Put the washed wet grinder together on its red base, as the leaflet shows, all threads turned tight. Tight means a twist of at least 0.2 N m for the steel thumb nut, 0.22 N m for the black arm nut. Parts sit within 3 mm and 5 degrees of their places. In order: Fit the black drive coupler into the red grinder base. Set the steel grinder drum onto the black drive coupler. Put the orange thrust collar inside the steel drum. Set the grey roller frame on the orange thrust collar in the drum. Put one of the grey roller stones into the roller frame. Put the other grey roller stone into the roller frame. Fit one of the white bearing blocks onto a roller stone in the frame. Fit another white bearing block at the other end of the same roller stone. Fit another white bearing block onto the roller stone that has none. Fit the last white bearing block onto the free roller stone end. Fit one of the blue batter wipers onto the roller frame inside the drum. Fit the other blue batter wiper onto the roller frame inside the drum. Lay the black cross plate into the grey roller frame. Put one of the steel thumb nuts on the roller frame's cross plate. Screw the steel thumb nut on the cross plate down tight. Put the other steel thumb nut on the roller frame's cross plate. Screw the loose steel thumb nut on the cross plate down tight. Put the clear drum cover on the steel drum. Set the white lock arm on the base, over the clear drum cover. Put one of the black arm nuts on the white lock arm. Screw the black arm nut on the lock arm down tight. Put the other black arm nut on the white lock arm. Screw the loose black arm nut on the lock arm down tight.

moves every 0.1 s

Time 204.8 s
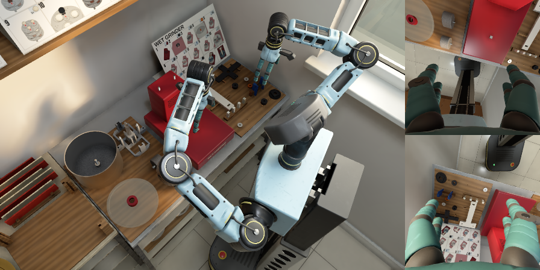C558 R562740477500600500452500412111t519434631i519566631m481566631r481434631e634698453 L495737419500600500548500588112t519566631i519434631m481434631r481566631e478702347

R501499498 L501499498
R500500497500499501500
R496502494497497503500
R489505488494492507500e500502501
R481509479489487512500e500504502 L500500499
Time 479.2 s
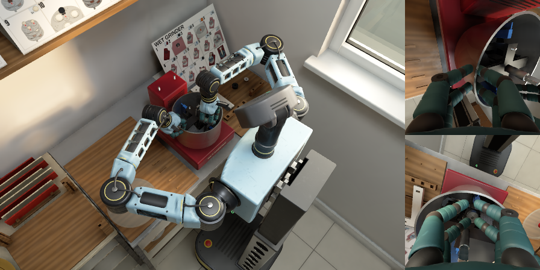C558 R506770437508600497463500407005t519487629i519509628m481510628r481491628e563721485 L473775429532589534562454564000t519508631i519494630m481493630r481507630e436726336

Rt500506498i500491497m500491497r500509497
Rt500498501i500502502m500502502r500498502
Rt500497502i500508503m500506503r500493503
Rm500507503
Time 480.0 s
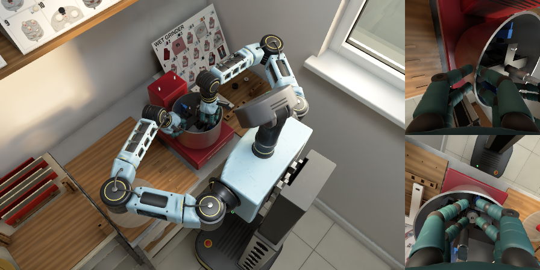C558 R506770437508600497465500406011t519486631i519514631m481514631r481486631e563721485 L473775429532589534562454564000t519508631i519494630m481493630r481507630e435726336

R502504499
R502503499
R502503499
R501504499t500505500i500496500m500495500r500505500
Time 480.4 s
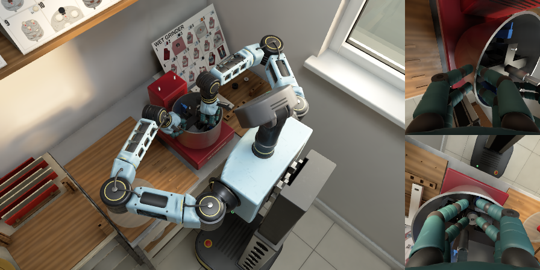C558 R506771437508600497465500406011t519486631i519514631m481514631r481487631e563721485 L473775429532589534562454564000t519508631i519494630m481493630r481507630e435726336

R501505499r500504500
R501507499t500505500i500496500m500495500
R501509500t500505500i500496500m500494499r500505500
R500511500500501499500t500505500i500496500m500494499
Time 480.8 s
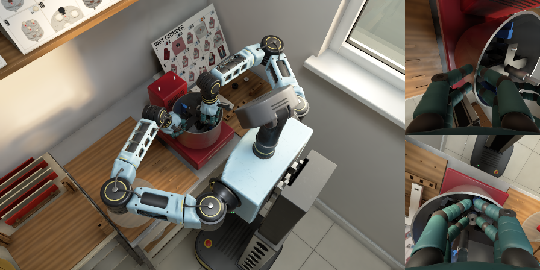C558 R506772437507600497465500406001t519492631i519510631m481513632r481487631e563721485 L473775429532589534562454564000t519508631i519494630m481493630r481507630e436726336

R500511499500508499500i500496500
R499511498499515498500i500495500
R499511498499521498500
R499511498499523498500m500499499r500503500
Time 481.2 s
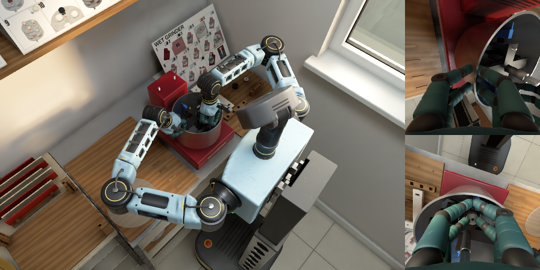C558 R506772436506600497453500412000t519494632i519507632m481512631r481487631e563722485 L473775428531589534562454564000t519508631i519494630m481493630r481507630e436727337

R499511498499524498500t500505498i500494497m500494498r500505498
R498511498499524498500 Li499527483m499526484r499470479
R498510498498525498500
R498510499499524498500
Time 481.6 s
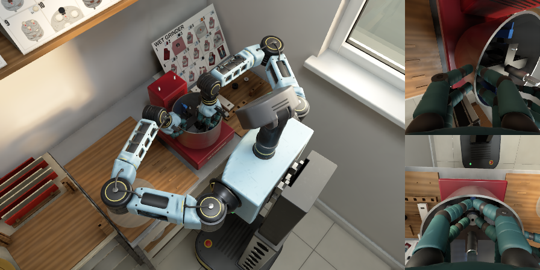C558 R505772435505600496434500425000t519495632i519507632m481512630r481488630e563722485 L473775428532589534562454564000t519508631i519494630m481493630r481507630e436727337

R499510500499517499500
Rt500504498i500495497
Rt500503498
Li499527483m499526484r499470478
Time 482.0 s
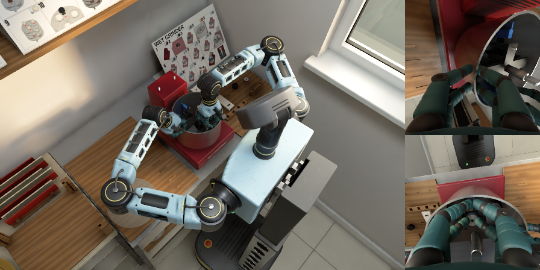C558 R505772434503600495422499438000t519495631i519507631m481512630r481487630e563722485 L473775428532589534562454564000t519508631i519494630m481493630r481507630e436727337

R500510502499502498500
Ri500495498
hold
Ri500496498
R500510502499505498500
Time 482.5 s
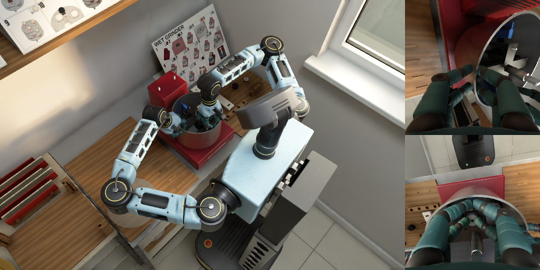C558 R505772434504600495421500438000t519495631i519508631m481512630r481487630e563722485 L473775428532589534562454564000t519508631i519494630m481493630r481507630e436727337

R499510502498511498500e499500499
R498510501498517498500
R498510501499520499500t500502498
R499510501499518499500
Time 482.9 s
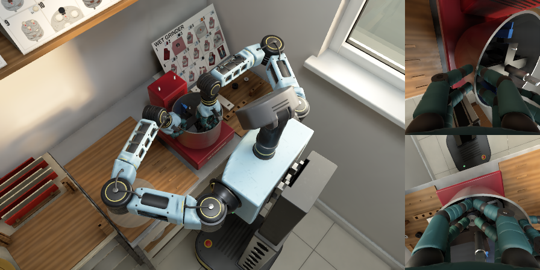C558 R504772434503600494412499453000t519495630i519508631m481511630r481487630e563721484 L473775428532589534562454564000t519508631i519494630m481493630r481507630e436727337

R499510502499512499500t500502499
hold
hold
hold
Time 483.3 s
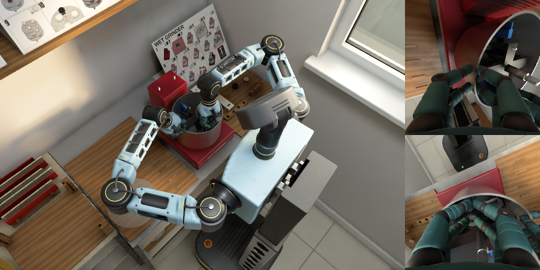C558 R504772433502600493409499459000t519494631i519507630m481511630r481487630e563721484 L473775428532589534562454564000t519508631i519494630m481493630r481507630e436727337

R501505503i500497499
R501501503t500499500i500500499m500497500r500503500
R500497503t500491500i500507500m500502501r500499501
R500494502t500488500i500510500m500504501r500497501 Li499527483m499526484r499470478
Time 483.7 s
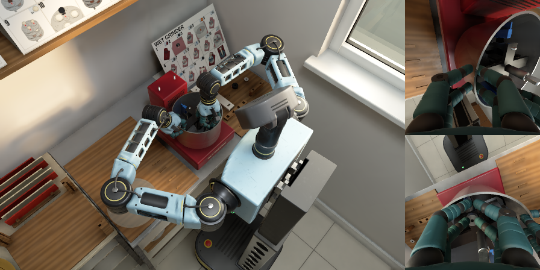C558 R504772434503600493409499459001t519492631i519509630m481512630r481488630e563721484 L473775429532589534562454564000t519508631i519494630m481493630r481507630e436727337

R500493501t500485500i500514501m500511501r500490501 Li499527483m499526484r499470478
R501493500 Li499527483m499526484r499470478
R502495499m500506500r500494500 Lt501480489i499527483m499526484r499470478
Li499527483m499526484r499470478
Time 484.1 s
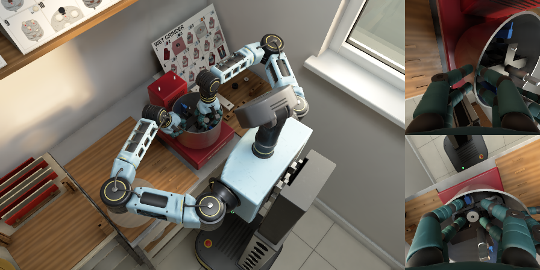C558 R504769435503600492408500460028t519477631i519522631m481521631r481479631e563720484 L473775429532589534562454564000t519508631i519494630m481493630r481507630e435727336

Ri500501500 Li499527483m499526484r499470478
Rt500501500 Li499527483m499526484r499470478
Ri500499500 Li499527483m499526484r499470478
Li499527483m499526484r499470478
R502500500500492500500t500501500i500496499m500497499r500503499 Li499527483m499526484r499470478
R504500501500478500500t500505498i500490497m500490497r500510497 Li499527483m499526484r499470478
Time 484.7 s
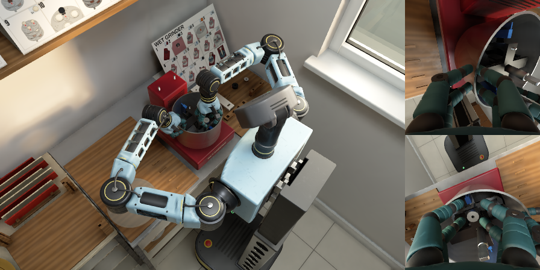C558 R504769435504600492410500456025t519479631i519520631m481520630r481480631e563720484 L473775429532589534562454564000t519508631i519494630m481493630r481507630e436726336

R505500502500463500500t500502500i500495499m500496499r500504499
R506500503500454500500t500510497i500485495m500486495r500515495
R506501504501452500500t500502502i500500502m500501502r500500502e498502500
R505502504500456500500t500499501i500503502m500504502r500496502e499501500
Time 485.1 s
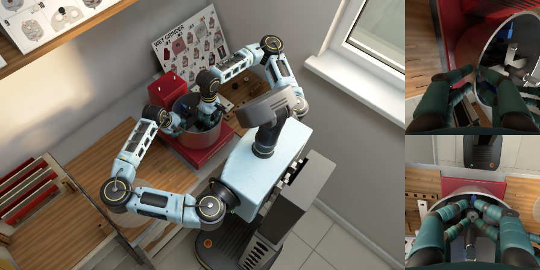C558 R505770436507600495444500417011t519485630i519512629m481512629r481488629e563721485 L473775429532589534562454564000t519508631i519494630m481493630r481507630e435726336

R504501503501467500500t500503499i500494499m500495499r500505499
R503501501500481500500t500502500i500501501m500500501r500499501
R502500500t500506498i500491497m500492497r500509497
Rt500511496i500483492m500484493r500517492
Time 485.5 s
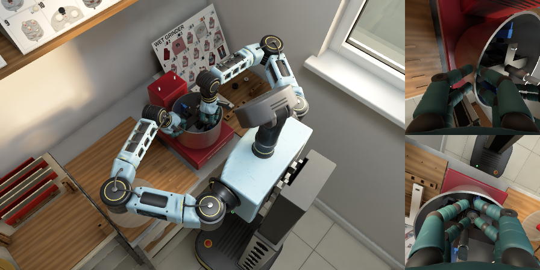C558 R506770437508600497465500406004t519488629i519508629m481509629r481491629e563721485 L473775429532589534562454564000t519508631i519494630m481493630r481507630e436726336

Rt500500501i500499500m500499500r500501500
Rt500496503i500509504m500507504r500492504
Ri500510504
Rm500505502r500494502
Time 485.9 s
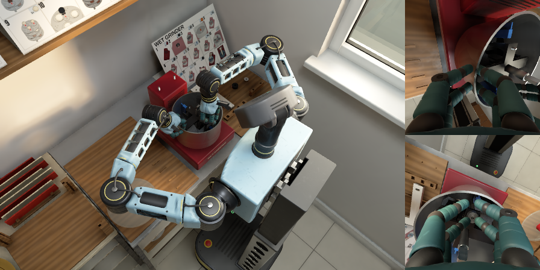C558 R506770437508600497464500407009t519487631i519512631m481512631r481488631e563721485 L473775429532589534562454564000t519508631i519494630m481493630r481507630e435726336

Rt500499500
Rr500499500
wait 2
R501502499
R501503499
R502504499
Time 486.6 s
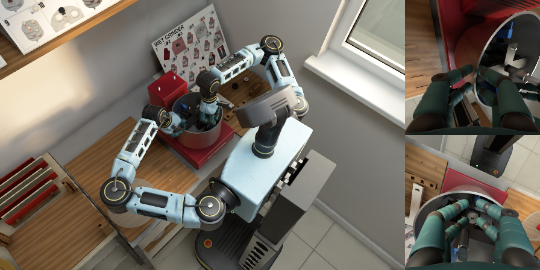C558 R506771437508600497464500407011t519486631i519514631m481514631r481486631e563722485 L473775429532589534562454564000t519508631i519494630m481493630r481507630e435726336

R502504499
R502504499
R501504499t500505500i500495500m500495500r500505500
R501505499
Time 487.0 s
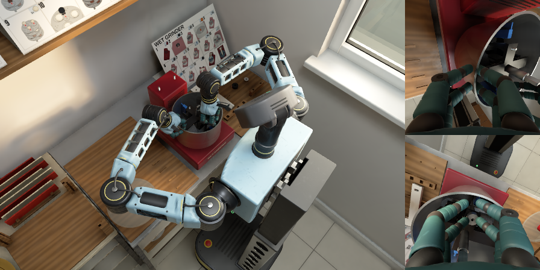C558 R506772437507600497464500407009t519487631i519513631m481513631r481486631e563722485 L473775429532589534562454564000t519508631i519494630m481493630r481507630e435726336

R501506499t500505500i500495500r500505500
R501509500t500505500i500495500m500494500r500507499
R501511500500501499500t500505500i500495500r500507499
R500511499500508499500
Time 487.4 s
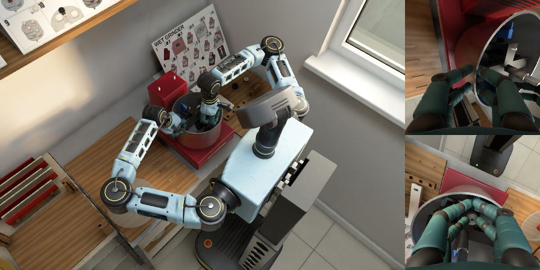C558 R506772437506600497464500407000t519493631i519507632m481512632r481487632e563722485 L473775428532589534562454564000t519508631i519494630m481493630r481507630e436726336

R500511498500515498500m500493499
R499511498499521498500
R499511498499523498500r500507499
R499511498499524498500t500503499i500494498m500496499r500504499
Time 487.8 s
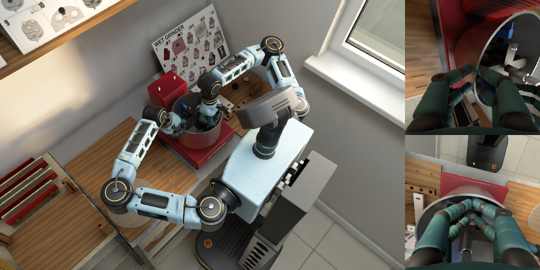C558 R506772436505600496446500416000t519494632i519507632m481511631r481488631e563722485 L473775428532589534562454564000t519508631i519494630m481493630r481507630e436727337

R499511498499524498500t500505498i500492497m500494498r500506498
R498511499499525498500
R498510499499524498500e499501500
R499510500499518498500i500493497
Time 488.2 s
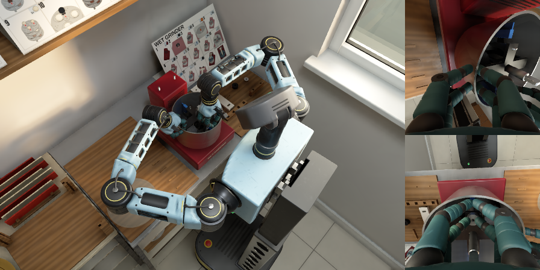C558 R505772434504600495426499433000t519494632i519506632m481512631r481489631e563722485 L473775429532589534562454564000t519508631i519494630m481493630r481507630e436727337

Rt500504498i500494497
hold
Rt500503498
hold
hold
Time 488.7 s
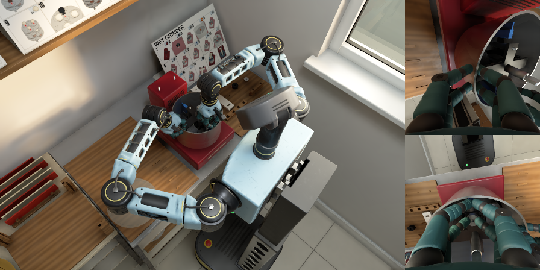C558 R505772434504600495421499439000t519494631i519506632m481512631r481488631e563721485 L473775428532589534562454564000t519508631i519494630m481493630r481507630e436727337

R500506503t500502499i500496498m500494499r500505499
R500501503t500497499i500501498m500497499r500502499
R500497503t500490500i500510499m500503500r500496500
R500494503i500509500m500502500r500497500
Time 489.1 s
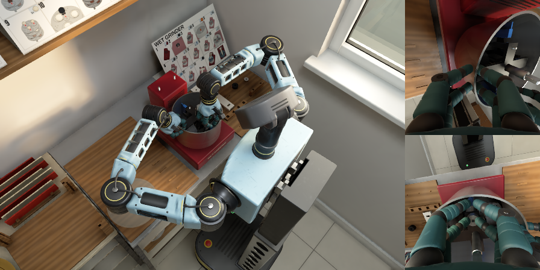C558 R505771435504600494421500439006t519488631i519511631m481513630r481487630e563721485 L473775429532589534562454564000t519508631i519494630m481493630r481507630e436727337

R501493502t500487501i500514501m500511501r500489501
R501493500t500491500m500511500
Rm500508500r500494500 L502498499501499499500
Rt500499500m500502500 L501498499
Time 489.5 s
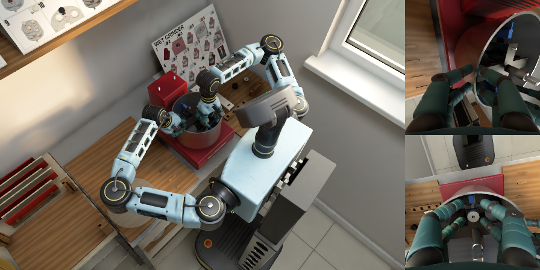C558 R504769435505600494420500440028t519478631i519522632m481523631r481479631e563721485 L473775429532589534561454564000t519508631i519494630m481493630r481507630e435726336

hold
Ri500500499
Rm500499500
hold
R501493499
R501480499
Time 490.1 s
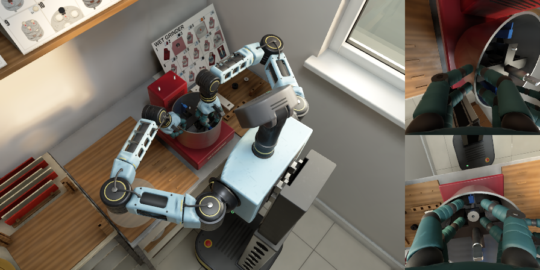C558 R505768435505600494420500440027t519478631i519522631m481522631r481478631e563720484 L473775429532589534561453564000t519508631i519494630m481493630r481507630e435727336

R506472508500499501500
R513472526501496502500
R522481545501493503500m500501500r500499500
R529490559502491504500e558506504
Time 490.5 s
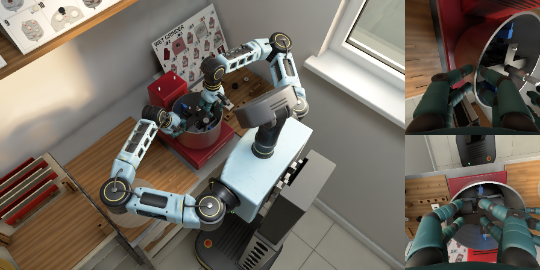C558 R509760445502600494423498436027t519478631i519522631m481522631r481478631e570719485 L473775429532588534561453564000t519508631i519494630m481493630r481507630e435727336

R533496566503491504500t500499500i500501501e563508500
R534499568504490504500e563510496
R534504569504490504500i500501500r500499500e559511491
R534510568504490504500
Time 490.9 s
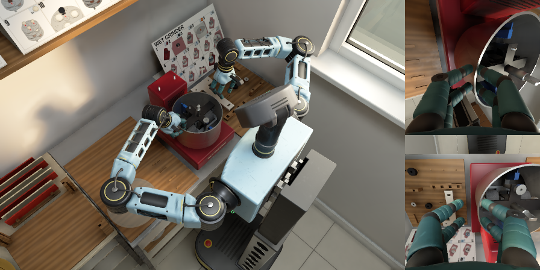C558 R519760468497600497432496427029t519477631i519523631m481523631r481477631e592722485 L473775429532588534561453564000t519508631i519494630m481493630r481507630e435726336

R533520566504490504500
R531529564504491503500
R530538561504491503500t500499500m500501500
R529542559505492503500
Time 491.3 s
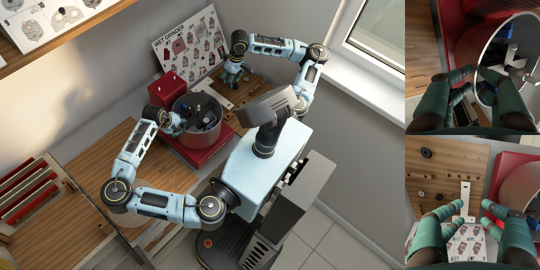C558 R528768487493600499439495421029t519477631i519523631m481523631r481477631e607726479 L473775429532589534561453564000t519508631i519494630m481493630r481507630e435727336

R529544557505492503500
R529545557505492503500
R529545557505492503500i500501500
R529545557505492503500
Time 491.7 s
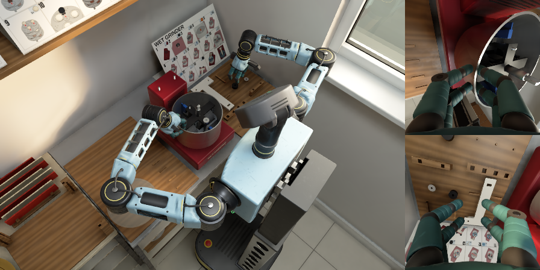C558 R539785510489599502448496415031t519476631i519523631m481524631r481477631e614728476 L473775429532589534561454564000t519508631i519494630m481493630r481507630e435727336

R529545557505492503500
R528545557505492503500
R528545555505492503500r500499500
R526543552505492503500
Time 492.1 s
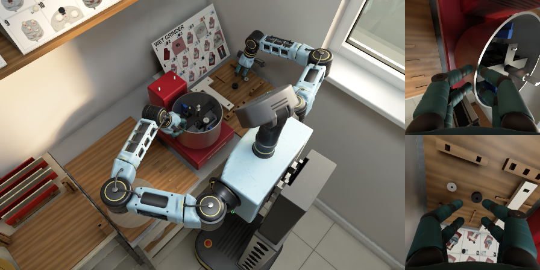C558 R548800529485599504457497410031t519476631i519524631m481524631r481476631e613730476 L473775429532589534561454564000t519508631i519494630m481493630r481507630e435727336

R522540542505494503500
R515536527
R508527513
R504516504
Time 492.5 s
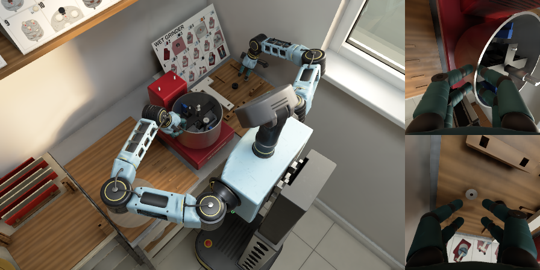C558 R552812539482598506461499408031t519476631i519524631m481524631r481476631e608732479 L473775429532589534561454564000t519508631i519494630m481493630r481507630e435727336

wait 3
Lt499480488
hold
hold
R500498498
